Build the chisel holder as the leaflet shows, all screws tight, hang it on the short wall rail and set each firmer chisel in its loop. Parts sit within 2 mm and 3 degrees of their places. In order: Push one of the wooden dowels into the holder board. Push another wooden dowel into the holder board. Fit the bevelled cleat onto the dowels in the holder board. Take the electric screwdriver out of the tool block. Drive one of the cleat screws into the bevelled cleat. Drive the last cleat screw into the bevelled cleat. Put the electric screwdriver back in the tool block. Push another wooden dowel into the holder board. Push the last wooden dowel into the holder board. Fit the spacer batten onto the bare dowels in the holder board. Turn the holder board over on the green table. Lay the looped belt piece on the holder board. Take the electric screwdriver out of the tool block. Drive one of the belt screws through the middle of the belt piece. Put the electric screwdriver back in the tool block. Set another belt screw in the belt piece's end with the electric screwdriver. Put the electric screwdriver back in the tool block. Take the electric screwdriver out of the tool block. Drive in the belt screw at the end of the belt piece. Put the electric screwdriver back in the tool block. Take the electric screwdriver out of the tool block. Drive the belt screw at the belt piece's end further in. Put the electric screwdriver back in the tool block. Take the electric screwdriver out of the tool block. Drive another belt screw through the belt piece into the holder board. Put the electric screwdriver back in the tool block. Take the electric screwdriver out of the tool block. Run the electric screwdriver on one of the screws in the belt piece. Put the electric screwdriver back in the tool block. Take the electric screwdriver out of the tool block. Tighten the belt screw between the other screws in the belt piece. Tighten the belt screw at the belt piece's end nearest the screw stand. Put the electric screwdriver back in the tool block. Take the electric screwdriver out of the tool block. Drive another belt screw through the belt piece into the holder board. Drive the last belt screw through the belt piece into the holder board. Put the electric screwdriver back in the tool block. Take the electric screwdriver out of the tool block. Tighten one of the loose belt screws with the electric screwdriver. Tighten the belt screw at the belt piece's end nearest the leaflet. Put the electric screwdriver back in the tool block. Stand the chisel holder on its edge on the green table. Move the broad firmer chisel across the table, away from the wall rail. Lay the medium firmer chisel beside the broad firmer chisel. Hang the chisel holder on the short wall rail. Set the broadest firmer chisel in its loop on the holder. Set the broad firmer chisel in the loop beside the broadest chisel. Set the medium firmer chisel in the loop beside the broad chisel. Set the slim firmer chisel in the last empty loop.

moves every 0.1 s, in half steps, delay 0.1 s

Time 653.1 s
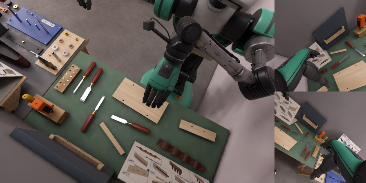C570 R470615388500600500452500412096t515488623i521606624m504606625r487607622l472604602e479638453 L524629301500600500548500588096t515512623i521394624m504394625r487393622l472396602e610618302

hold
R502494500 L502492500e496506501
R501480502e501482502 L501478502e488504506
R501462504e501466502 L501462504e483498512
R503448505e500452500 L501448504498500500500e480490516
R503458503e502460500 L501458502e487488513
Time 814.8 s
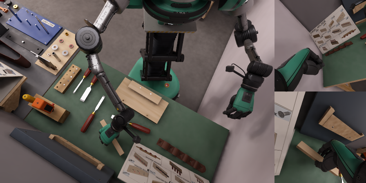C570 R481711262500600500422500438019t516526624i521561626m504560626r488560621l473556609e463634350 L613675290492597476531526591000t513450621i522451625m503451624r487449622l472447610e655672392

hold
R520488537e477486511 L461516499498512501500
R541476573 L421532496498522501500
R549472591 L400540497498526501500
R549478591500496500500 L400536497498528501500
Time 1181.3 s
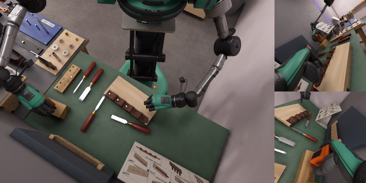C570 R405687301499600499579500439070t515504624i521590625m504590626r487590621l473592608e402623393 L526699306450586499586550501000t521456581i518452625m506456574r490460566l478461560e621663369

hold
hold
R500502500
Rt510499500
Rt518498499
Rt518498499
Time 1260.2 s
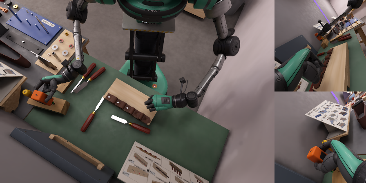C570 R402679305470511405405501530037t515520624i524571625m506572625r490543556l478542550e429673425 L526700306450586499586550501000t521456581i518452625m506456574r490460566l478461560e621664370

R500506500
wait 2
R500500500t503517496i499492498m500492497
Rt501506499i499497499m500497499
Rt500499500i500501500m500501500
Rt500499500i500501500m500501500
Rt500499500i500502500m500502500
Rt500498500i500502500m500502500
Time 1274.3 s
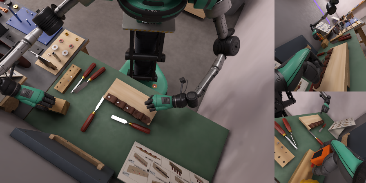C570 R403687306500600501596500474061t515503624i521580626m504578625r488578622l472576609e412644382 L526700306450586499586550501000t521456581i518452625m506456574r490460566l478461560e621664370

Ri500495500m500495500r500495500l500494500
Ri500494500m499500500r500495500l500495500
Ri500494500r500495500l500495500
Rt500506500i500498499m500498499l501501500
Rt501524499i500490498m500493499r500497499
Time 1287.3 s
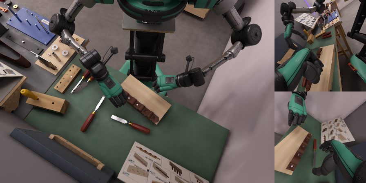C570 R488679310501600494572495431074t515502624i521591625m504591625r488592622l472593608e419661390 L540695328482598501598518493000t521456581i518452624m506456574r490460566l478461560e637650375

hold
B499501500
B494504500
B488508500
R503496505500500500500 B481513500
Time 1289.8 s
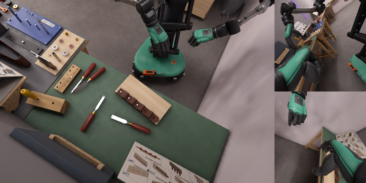C570 R540679378501600494572495431074t515502624i521591625m504591625r488592622l472593608e470661457 L591694395482598501598518493000t521456581i518452624m506456574r490460566l478461560e688650442

hold
hold
hold
R501500502
R498506500 L498506500
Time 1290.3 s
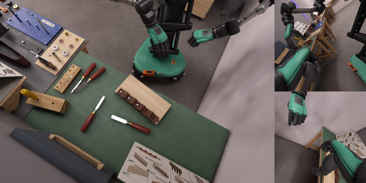C570 R539679377501600494572495431074t515502624i521591625m504591625r488592622l472593608e470661456 L591694395482598501598518493000t521456581i518452624m506456574r490460566l478461560e688650442

R499514498e496512499 L498514500e498520501
R500524500e495520495 L500522500e498534501
R502532500e495532495 L502530500e500544500
R500534500e495534495 L500534500e500544500
R500542500e495540497 L500544500e500550500
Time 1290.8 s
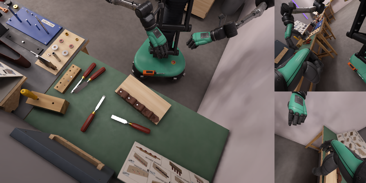C570 R539685377501600494572495431074t515502624i521591625m504591625r488592622l472593608e469664456 L591700395482598501598518493000t521456581i518452624m506456574r490460566l478461560e688656442

R500548500e495542497 L500548500e499552498
R500556500e494546499 L500556500e498556500
R500552500502500500500e495546497 L500552500502500500500e500554498
R500546500e495544495 L500544500e501550496
R500540500e495542495 L500540500e503546495
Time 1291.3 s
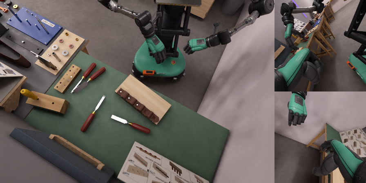C570 R539698377501600495572496431074t515502624i521591625m504591625r488592622l472593608e468676456 L591714395482598502598518494000t521456581i518452624m506456574r490460566l478461560e688670442

R500542500e495542497 L500542500e503546497
R500540500e495542497 L500540500e503546495
R500540500e495542495 L500542500e503546495
R500544500e493544496 L500546500e503548495
R500544500e493544494 L500544500e503548495
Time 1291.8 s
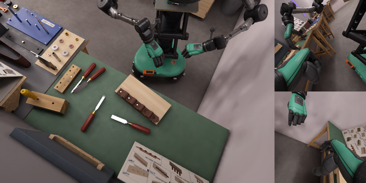C570 R539709377501600495572496431074t515502624i521591625m504591625r488592622l472593608e467687454 L591725395482598502598518493000t521456581i518452624m506456574r490460566l478461560e688682441

R500544500e493544494 L500542500e503548495
R500544500e493544494 L500542500e503548495
R500542500e494544492 L500542502e504546493
R500544500e493544494 L500544502e504548493
R500544500e494544492 L500544500e504548493
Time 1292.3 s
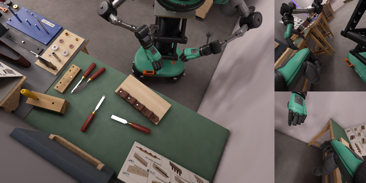C570 R539721377501600495572496431074t515502624i521591625m504591625r488592622l472593608e465698453 L591737395482598502598518493000t521456581i518452624m506456574r490460566l478461560e690695439

R500542500e494544492 L500542500e504548493
R500538500e494544490 L500540500e504546491
R500542500e494544492 L500542500e504548491
R500544500e492546492 L500542500e504548491
R500544500e492546492 L500544500e506550491
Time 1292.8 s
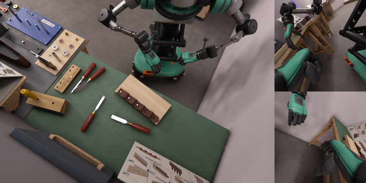C570 R539733377501600495572496431074t515502624i521591625m504591625r488592622l472593608e463710451 L591748395482598502598518494000t521456581i518452624m506456574r490460566l478461560e691707438

R500544500e492546490 L500544500e506550491
R500546500502500499500e492548490 L500544500e506550491
R500552500504500499500e494550490 L500542500e507550489
R500560500504500499500e496554489 L500542500502500500500e507550489
R500572498506500499500e498558489 L500542500e507550489
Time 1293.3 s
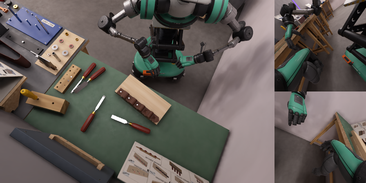C570 R539745377501600497572497431074t515502624i521591625m504591625r488592622l472593608e461722448 L591759395482598502598518494000t521456581i518452624m506456574r490460566l478461560e692720435

R500580498510500500500e500560490 L500544502e507550489
R499582498510500500500e500560490 L500542500e507548489
R500586500510500500500e499562494 L500542500e507550489
R500588502510500500500e499562494 L500544500e507552489
R500584502511500498500e500562492 L500554500502500499500e505554489
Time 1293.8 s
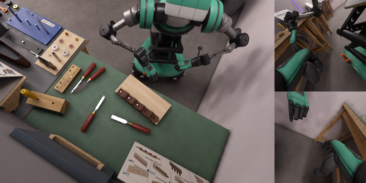C570 R539767377501600505572503431074t515502624i521591625m504591625r488592622l472593608e461738446 L591771395482598503598518494000t521456581i518452624m506456574r490460566l478461560e694733432

R500574502511500498500e498560489 L500560502506500499500e503558488
R500562502508500500500e497558485 L501556502508500500500e503556486
R500546502506500501500e498544489 L501542502506500499500e502542490
R501530502e501526496 L500528502504500499500e499524496
R502512500e502508500 L500512502e498508500
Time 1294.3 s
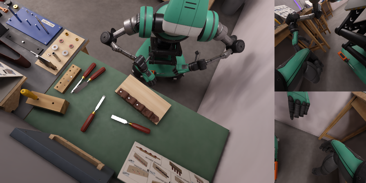C570 R539783377502599513572508431074t515502624i521591625m504591625r488592622l472593608e460753443 L591784395483598507598518495000t521456581i518452624m506456574r490460566l478461560e695747429

hold
R500504502502500499500
hold
hold
R493524515502512492500t500502500i500498500m500498500r500498500l500498501
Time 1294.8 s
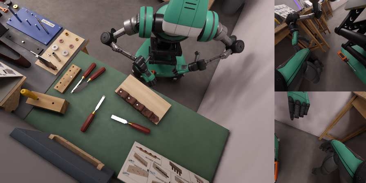C570 R539784378502599513572508431074t515502624i521591625m504591625r488592622l472593608e460754444 L591785395483598508598518495000t521456581i518452624m506456574r490460566l478461560e695748429

R485544527504524484500
R482556535507528479500
R482556535507530479500
R481556537507530479500e520494599
R483556537505530481500
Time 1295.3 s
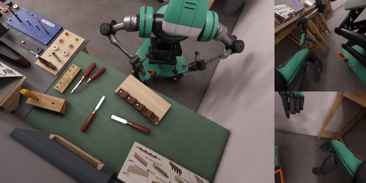C570 R536795385520597515556501417070t515504624i521590625m504589625r488590622l472591608e459749461 L591785395483598508598518495000t521456581i518452624m506456574r490460566l478461560e695748429

R481556537505530481500
R481556537506530481500
R483556537507528479500
R483556539507528479500
R483556539506530481500
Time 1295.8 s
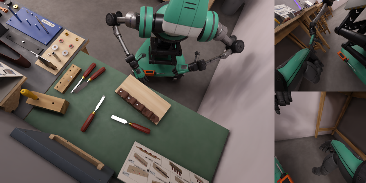C570 R532809394542590511532497405070t515504624i521589625m504589625r488590622l472591609e468748484 L591785395483598508598518495000t521456581i518452624m506456574r490460566l478461560e695748429

R485556540506530481500
R490560543505528479500
R497566551505528479500
R506572561506526483500e515492522
R519572570505520487500e538506531
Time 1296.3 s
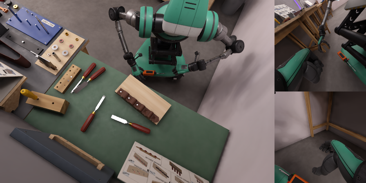C570 R531825405560580502506498400070t515504624i521589625m504589625r488590622l472591609e473743494 L591785395483598508598518495000t521456581i518452624m506456574r490460566l478461560e695748429

R534568574504512493500e567518546
R545560574501506496500e592522554
R553558574e599520550
R552550567e591512540
R535532545
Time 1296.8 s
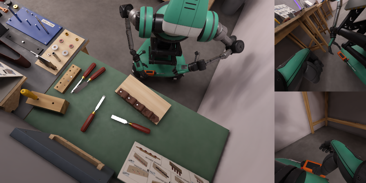C570 R541842424564577498497500400070t515504624i521589625m504589625r488590622l472591609e492747505 L591785395483598508598518495000t521456581i518452624m506456574r490460566l478461560e695748429

hold
hold
R498500500500500500500
hold
hold
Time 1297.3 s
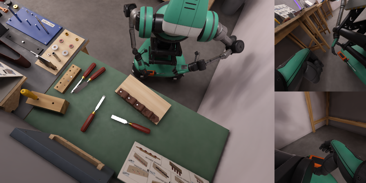C570 R544844428564577498497500400070t515504624i521589625m504589625r488590622l472591609e500748508 L591785395483598508598518495000t521456581i518452624m506456574r490460566l478461560e695748429

hold
R506518499
R512534501
R512538501
R506530501
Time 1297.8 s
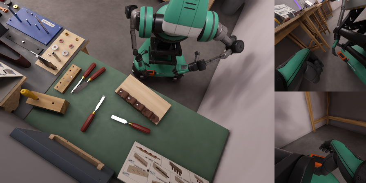C570 R546849428564577498497500400070t515504624i521589625m504589625r488590622l472591609e502750507 L591785395483598508598518495000t521456581i518452624m506456574r490460566l478461560e695748429

R502526500
R502522500
R500522500
R500520500
R500520500
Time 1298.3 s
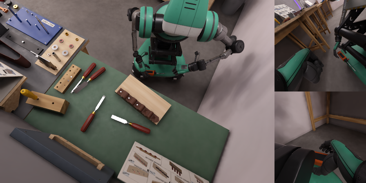C570 R546856428564577498497500400070t515504624i521589625m504589625r488590622l472591609e507755505 L591785395483598508598518495000t521456581i518452624m506456574r490460566l478461560e695748429

R500520502
hold
R500504500
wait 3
Rt500506500i500493500m500495500r500495500l500495501
hold
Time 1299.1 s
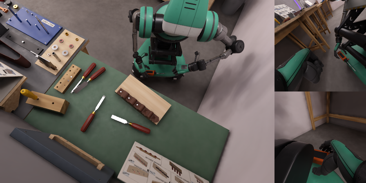C570 R546859428564577498497500400070t515504624i521589625m504589625r488590622l472591609e509758504 L591785395483598508598518495000t521456581i518452624m506456574r490460566l478461560e695748429

Rt500505500i500494500m500495500r500495500l500495500
Rt500505500i500494500m500495500r500495500l500496500
Rt500505500i500495500m500495500r500495500l500496500
Ri500495500m500495500r500495500l500496500
Rt500504500i500495500m500495500r500495500l500496500
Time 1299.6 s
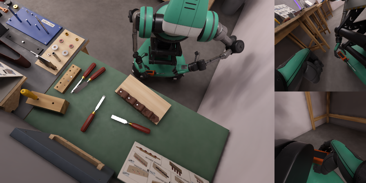C570 R546859428564577498497500400053t515513624i521579625m504581625r488582622l473583609e509758504 L591785395483598508598518495000t521456581i518452624m506456574r490460566l478461560e695748429

Rt500504500i500495500m500495500r500495500l500496500
Rt500504500i500501500m500495500r500495500l500496500
Rt500504500m500501500r500495500l500496500
Rt500504500m500501500r500499500l500496500
Rt499504500l500496500
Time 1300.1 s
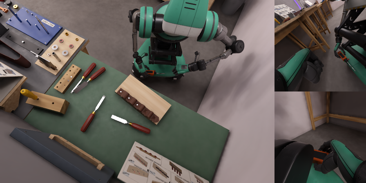C570 R546859428564577498497500400043t516518624i521577625m504576625r488575622l473576609e509758504 L591785395483598508598518495000t521456581i518452624m506456574r490460566l478461560e695748429

Rt499504500l500496500
Rt500504500l500501500
Rt500507499i500496500m500498500r500499500l500500499
Rt501515497i499492499m500496499r500497499l500499500
Rt502522494i499488498m500494498
Ri500490498r500496499l500498500
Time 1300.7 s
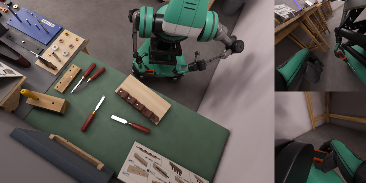C570 R546859428564577498498500400038t515523624i521576625m504576625r487576622l472575609e509758504 L591785395483598508598518495000t521456581i518452624m506456574r490460566l478461560e695748429

Rt502522494i500489498m500493499
hold
Rl500498500
Rt501522494
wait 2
R498494500
R498488500
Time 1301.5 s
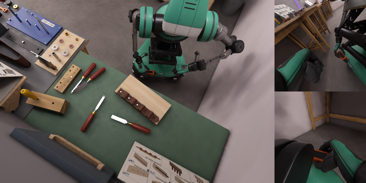C570 R546859428564577498498500400037t516523624i521575625m504575625r487575621l472574609e509758504 L591785395483598508598518495000t521456581i518452624m506456574r490460566l478461560e695748429

R500482502
R501480504
R501484502
hold
hold
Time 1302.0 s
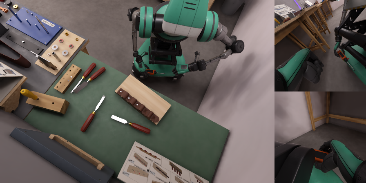C570 R546855428564577498497500400037t516523624i521575625m504575625r487575621l472574609e507755506 L591785395483598508598518495000t521456581i518452624m506456574r490460566l478461560e695748429

hold
hold
hold
hold
Rt500522494l501498500
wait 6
R491486486
R482474471e457496490
R478466462e442492486
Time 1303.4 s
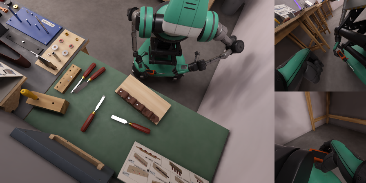C570 R545854426564577498497500400037t516523624i521575625m504575625r487575621l473573609e506755505 L591785395483598508598518495000t521456581i518452624m506456574r490460566l478461560e695748429

R476464460
R472456452
R465452449
R463450446
R461450446t499522493l500499500
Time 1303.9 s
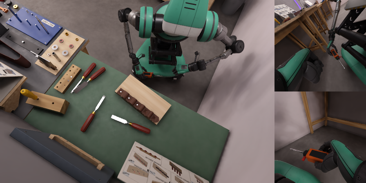C570 R537843415564577498497500400037t515523624i521575625m504575625r487575621l473573609e489752500 L591785395483598508598518495000t521456581i518452624m506456574r490460566l478461560e695748429

R463448446500498502500
R465444447499496504500
R467436449499494506500
R464430451498490510500
R467424455496486516500
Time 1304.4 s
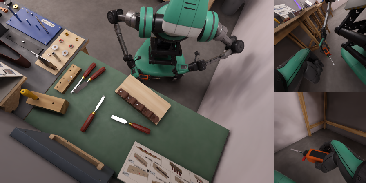C570 R528829401561579500501499400037t515524624i521575625m504575625r487575621l472574609e471745490 L591785395483598508598518495000t521456581i518452624m506456574r490460566l478461560e695748429

R470418460495482519500
R471414467495478523500e481474492
R472412471494476525500
R474412471496474526500
R474412471496474526500
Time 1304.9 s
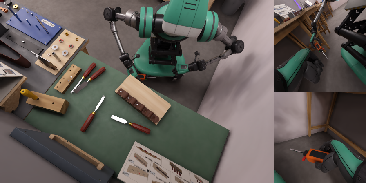C570 R519808392543590507520498402037t515524624i521575625m504575625r487575621l472574609e465738487 L591785395483598508598518495000t521456581i518452624m506456574r490460566l478461560e695748429

R474412469494474525500
R476418472495476523500
R486446482496484516500
hold
hold
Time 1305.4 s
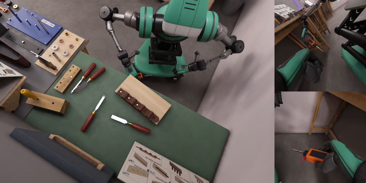C570 R513790386524597510538500408037t515524624i521575625m504575625r487575621l472574609e459733481 L591785395483598508598518495000t521456581i518452624m506456574r490460566l478461560e695748429

R500498500
hold
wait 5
R500494500e504506501 L500496500
R500488500e514522509 L500490500e499492504
R502478500e520524513 L500482500e496484507
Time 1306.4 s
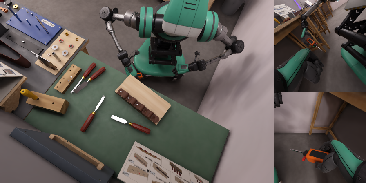C570 R513790386524597510538500408037t515524624i521575625m504575625r487575621l472574609e459734481 L591784395483598508598518495000t521456581i518452624m506456574r490460566l478461560e695748429

R503470503e514504509 L500474502e496474509
R501464502e503480503 L500466502498500501500e495466511
R500458500e498466501 L500458502e495458513
R500450500498500500500e496458499 L500452500e493454513
R500444500e496454501 L500446500e491452510
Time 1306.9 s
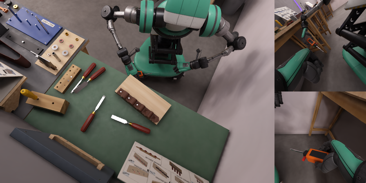C570 R513781386524597509538499408037t515524624i521575625m504575625r487575621l472574609e462733482 L591776395482598507598518495000t521456581i518452624m506456574r490460566l478461560e694740431

R500442500e496454499 L502446500e492452508
R500448500e496456499 L501452502e493452511
R500456502t499521494m500493497r501498500l499498500e496454499 L500458500e493454511
R500458500e496454499 L500458500e491454510
R500456500e496452499 L500456500e491454510
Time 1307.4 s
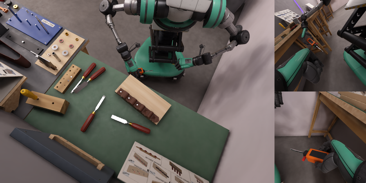C570 R513768386524597509538499408037t515523624i521575625m504575625r488575621l472574609e461721482 L591763395482598507598518495000t521456581i518452624m506456574r490460566l478461560e692728434

R500454500e496452499 L500456502e491454510
R500452500e496452499 L500456500e491454510
R500454500e498452500 L500458500e491454510
R500454502e498452501 L501456502e493452511
R500456500m501493498l501498500e498454500 L501458502e493454511
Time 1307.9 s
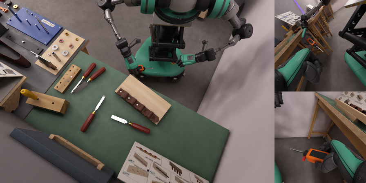C570 R513757386524597509538499408037t515523624i521575625m504575625r488575622l471573609e460709482 L591751395482598507598518495000t521456581i518452624m506456574r490460566l478461560e690716437

R500458500e498454500 L500458500e492456508
R500454500e498454500 L500456500e492456508
R500454502e500454500 L500456500e492456508
R501456502e500456500 L500460500e492456508
R500458500e500456500 L500462502e492456508
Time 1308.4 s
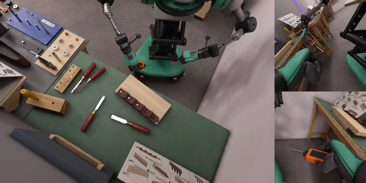C570 R513746386524597509538499408037t515523624i521575625m504575625r488575622l472574609e459697482 L591740395482598507598518495000t521456581i518452624m506456574r490460566l478461560e688704439

R500454500e500456500 L500458502e494454507
R500456502e500458500 L502456500e494456507
R500458502e502460500 L502458499e494458507
R500458500e502460500 L500458500e492460506
R500458500e502460499 L500460500e492458506
